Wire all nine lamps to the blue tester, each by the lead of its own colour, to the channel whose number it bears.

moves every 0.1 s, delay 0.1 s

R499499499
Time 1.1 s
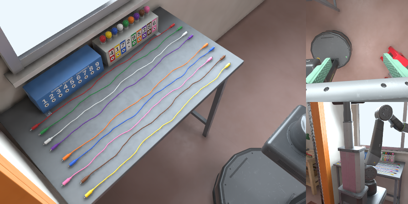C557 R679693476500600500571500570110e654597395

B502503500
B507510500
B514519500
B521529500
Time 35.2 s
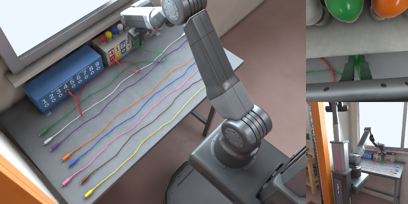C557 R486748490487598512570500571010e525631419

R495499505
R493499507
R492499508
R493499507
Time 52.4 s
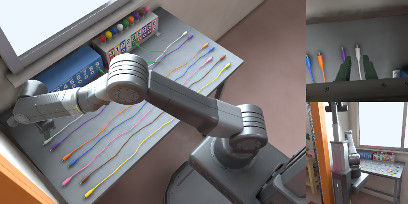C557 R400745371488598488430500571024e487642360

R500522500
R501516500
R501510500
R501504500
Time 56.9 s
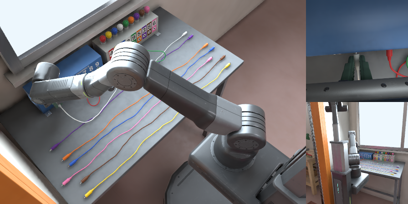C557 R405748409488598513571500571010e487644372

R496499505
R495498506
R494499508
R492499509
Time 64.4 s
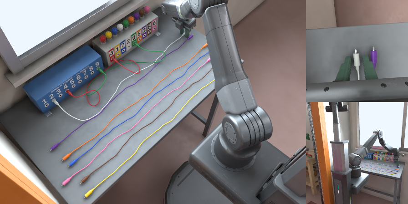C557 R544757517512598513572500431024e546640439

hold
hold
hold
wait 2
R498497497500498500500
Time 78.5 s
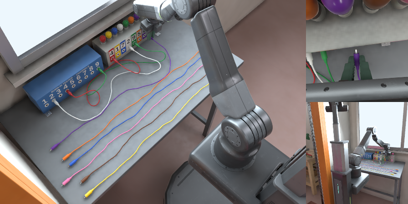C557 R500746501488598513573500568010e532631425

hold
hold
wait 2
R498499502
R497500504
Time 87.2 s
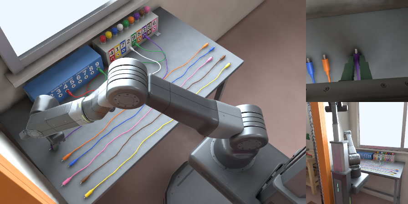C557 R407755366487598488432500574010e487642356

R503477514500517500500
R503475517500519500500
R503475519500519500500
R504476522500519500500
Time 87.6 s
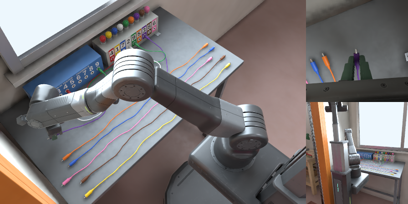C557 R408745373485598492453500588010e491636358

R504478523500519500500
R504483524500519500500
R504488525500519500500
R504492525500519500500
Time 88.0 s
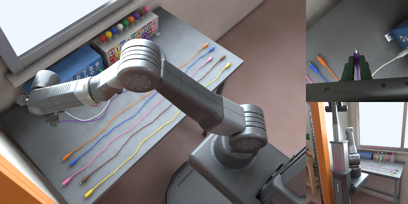C557 R409737383483598496480500598010e495631362

R504494526501519500500
R504497526501519500500
R504499525500519500500
R504501525500519500500
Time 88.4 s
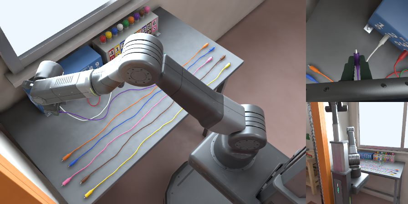C557 R410736393483599502508500600010e496631366

R503503524500519500500
R503505523501519500500
R503507522501519500500
R503510520500519501500
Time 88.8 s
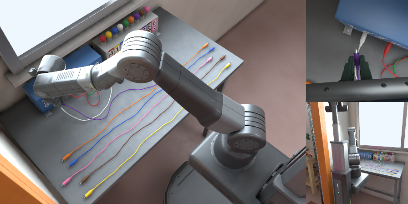C557 R411738404484599507536500593010e495632370

R503513519500519501500
R502515516500519500500
R501515513500518500500
R501513510500515500500
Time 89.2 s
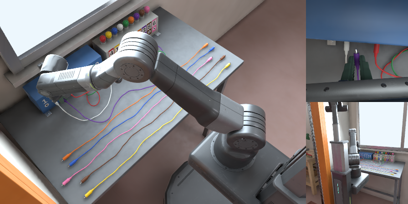C557 R412744411487599511561500579010e492637373

R501511507500511500500
R501506504
hold
hold
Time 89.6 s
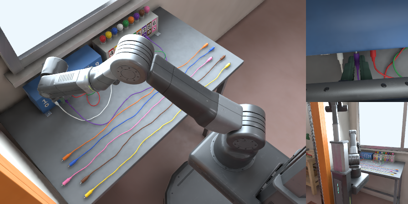C557 R412748414488599512571500571010e490640375

hold
R500498501
R498498503
R497499505
R496499505500501501500
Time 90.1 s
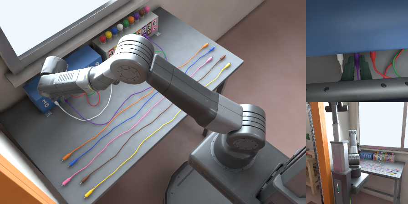C557 R411748415488599512571500571010e490641375

R496499505
R495498506
R494498508
R492499509
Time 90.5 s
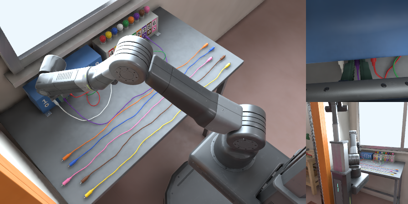C557 R409748416489599511571500570010e488643376

R493499508
hold
hold
R499498503
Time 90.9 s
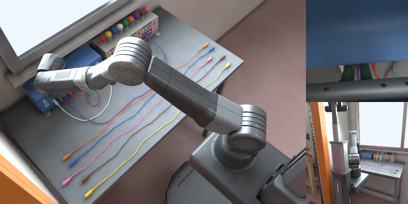C557 R409748417489599511571500570010e488644377

R502498500
R503498499
hold
R503498500501500500500
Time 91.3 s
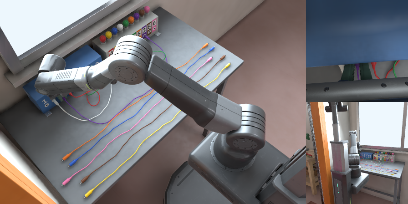C557 R409748417488599512571501570010e489643377

hold
R503498500501500500514
hold
hold
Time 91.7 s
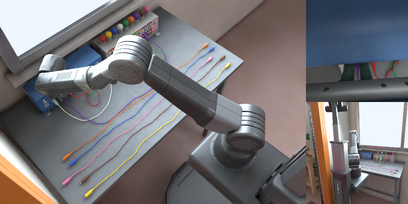C557 R409748417487598512571500571012e489643376

hold
R501499499
R502495496500496500500
R503489492500490500500
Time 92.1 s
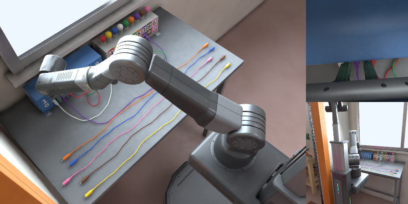C557 R409748416488598513570500571024e489642376

R505484488500485500500
R506483485500483500500
R506483481500481500500
R506484478500481500500
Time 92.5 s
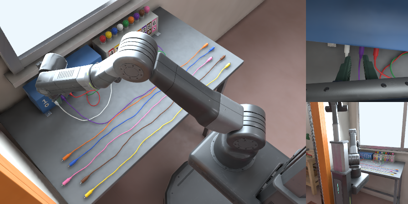C557 R411742411485598510553500585024e492637374

R507487475499481500500
R508491472499481500500
R507494471500481500500
R507496469500481500500
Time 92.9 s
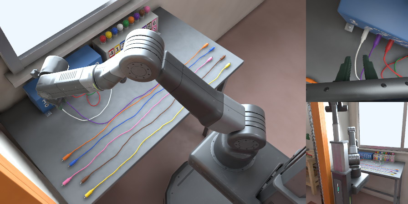C557 R414737398483598504523500597024e497630368

R507498469500481500500
R507500468500481500500
R507501467500481500500
R507502467500481500500
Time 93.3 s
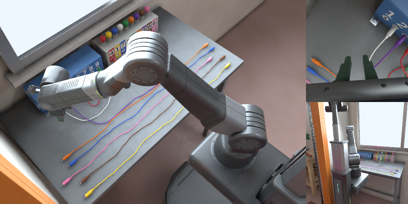C557 R416737386482598500499500600024e499627364

R507503468500481500500
R507503469499481500500
R507504470499481500500
R507505471500481500500
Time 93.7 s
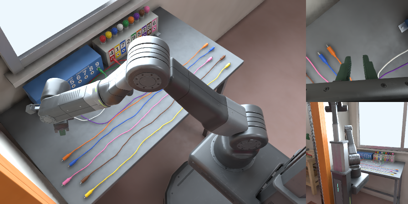C557 R418739372483598495470500595024e500625358

R506506473500481500500
R505506475500482500500
R505506478500482500500
R505506480500482500500
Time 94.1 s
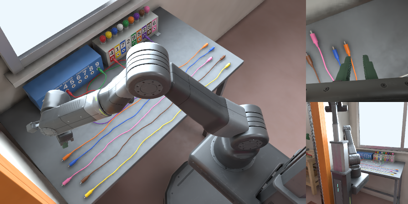C557 R420742361485599491445500584024e500626353

R504505485500485500500
R503504488500489500500
R502501494499494500500
hold
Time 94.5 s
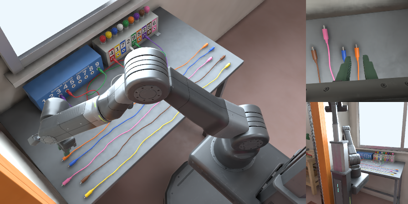C557 R421744355488599488430500571024e499627351

R501499501500500500500
hold
hold
R500510500500501500500
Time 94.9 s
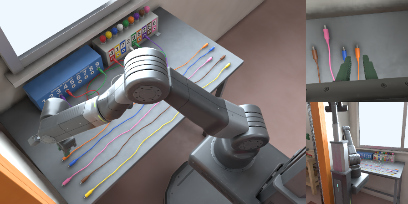C557 R421744355488599488429500571024e499627351

R499521499500502500500
R499525499500502500500
R500521500
R501515500
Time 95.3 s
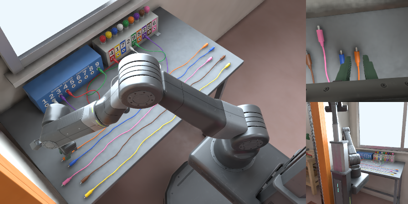C557 R420753354488599488431500572024e495631350

R502510500
R501504500
hold
R501499500
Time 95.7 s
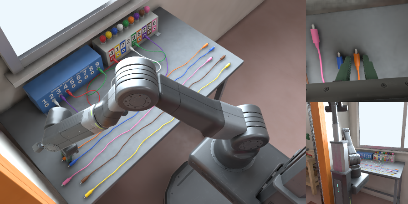C557 R420757354488599488431500572024e493634350

hold
R501499500500500500476
hold
hold
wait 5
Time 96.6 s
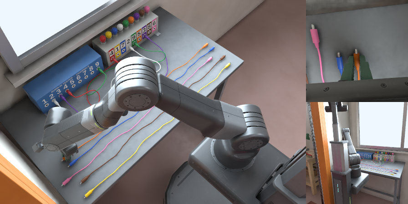C557 R420757354488599488431500572010e493634350

R502498500500501501500
R502492503500505501500
R503486507500510500500
R504480512500514500500
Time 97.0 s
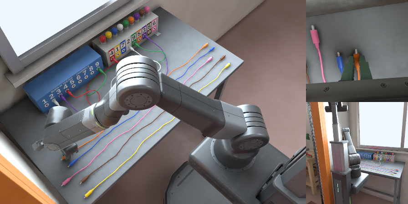C557 R420754356486598489436500577010e495632350

R504477515500517500500
R504474518500518500500
R505475522500519500500
R505477528500519500500
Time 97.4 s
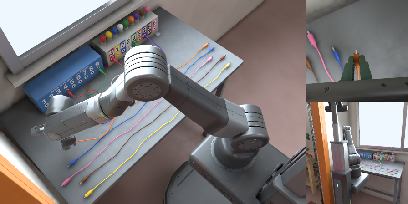C557 R422744364484598493459500591010e500625354

R505480532500519500500
R505484535500518500500
R505488537500518500500
R505492539500519500500
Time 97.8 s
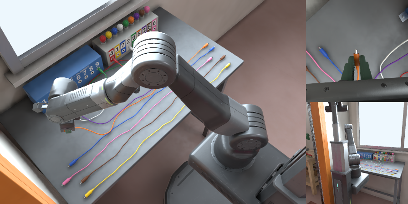C557 R424737376483598496482500598010e504622358

R504495541501519500500
R504498542501518500500
R504500542500518500500
R504501541500519500500
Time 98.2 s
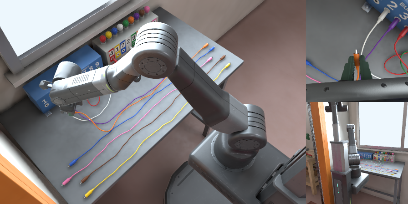C557 R425736394483598502509500600010e504622365

R503502540500519500500
R502504538501519500500
R502506536501519500500
R501510533500518500500
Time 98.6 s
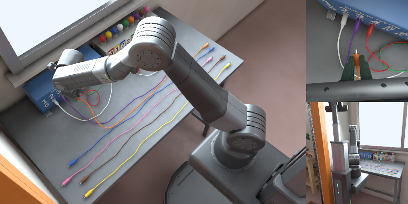C557 R426738411484599507537500593010e503625373

R500512529500518501500
R498515524501519501500
R497515518501518500500
R497514513500515500500
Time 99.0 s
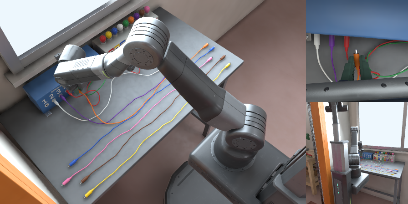C557 R425745423487598511564500577010e498632380

R498511509500511500500
R499506505
hold
R501499500500500501500
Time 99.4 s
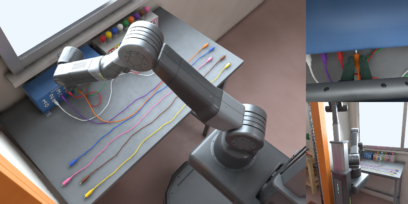C557 R424748426488599512571500570010e496635381

hold
hold
hold
hold
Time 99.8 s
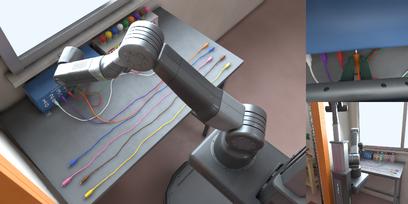C557 R424748426487598512571500570010e496635381

hold
R500499502
R498499504
R496499505
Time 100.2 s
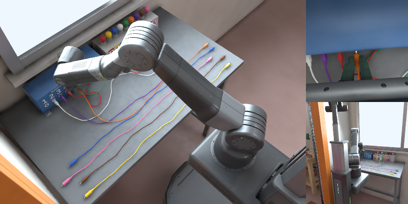C557 R424748426487598512571500570010e496635381

R496499505500500500500
R496499505
R496499506
R494499507
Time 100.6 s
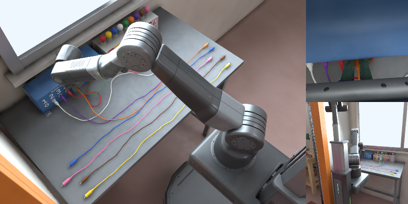C557 R422748428488599512571500571010e494637383

R493499508
R494499507
hold
hold
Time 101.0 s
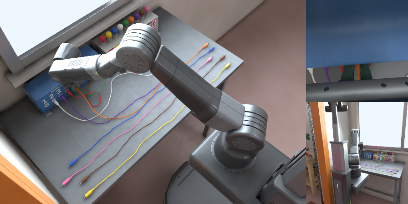C557 R421748429489599511571500571010e493639384

R499499502
R502499499
R503499499
hold
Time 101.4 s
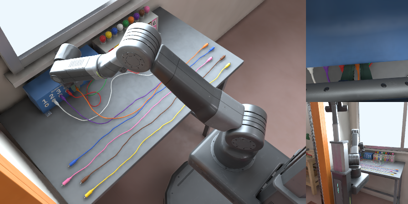C557 R421748429488599512571500571010e494638383

hold
R502498500500500500514
hold
hold
hold
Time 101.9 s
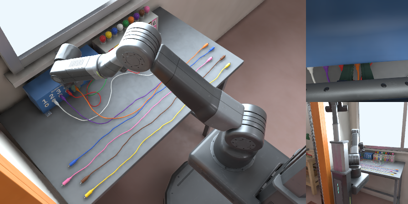C557 R421748429488599512571500571024e494638383

hold
hold
R504495500500502500500
R510486501500506500500
R518479504500509500500
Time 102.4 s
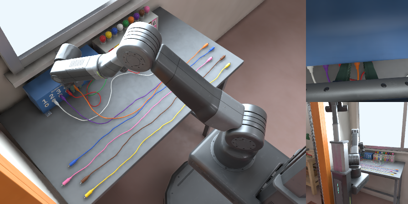C557 R421747429488599512571500570024e495637383

R527476509500512500500
R535480514500514500500
R542485518500514500500
R546491520500514500500
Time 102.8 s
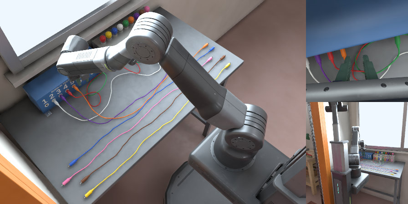C557 R434738433490598514584500555024e505626384

R549495522500514500500
R551497523500515500500
R551499524500515500500
R551500524500514499500
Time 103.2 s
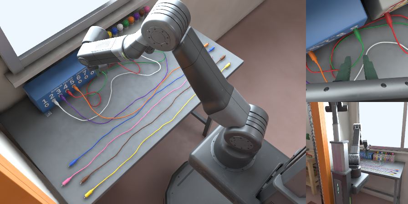C557 R452736441493598516592501538024e513620387

R551501524500514499500
R550500524501514500500
R551501524501514500500
R551500524500514500500
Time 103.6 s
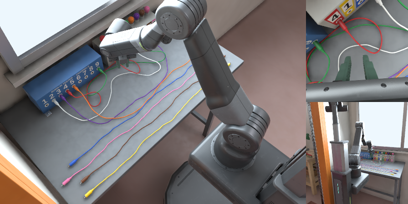C557 R474737452497598517598500518024e522616392

R550500524500514499500
R550500524500514499500
R550500524500514500500
R550500524500515500500
